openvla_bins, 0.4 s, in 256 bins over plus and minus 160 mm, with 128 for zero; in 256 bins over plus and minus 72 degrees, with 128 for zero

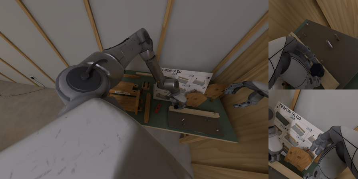R 479 43 437, -9 54 84, 9 -83 54, 55, tips 13 15 134, 25 87 135, 6 87 136, -12 87 131. L 344 135 730, 0 59 81, -90 -34 25, 25, tips 15 -30 134, 25 -74 136, 5 -68 134, -11 -47 60. Base. Head 50 54. Camera 1580, 0 -59 -81

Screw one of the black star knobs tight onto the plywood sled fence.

128 128 128 128 128 128 137 128 128 128 128 128 128 128 128 128 128 128 128 130 129 128 129 177 195 23 127 126 127 129 130 127 129 129 127 128 128 128 128 128 128 128 128
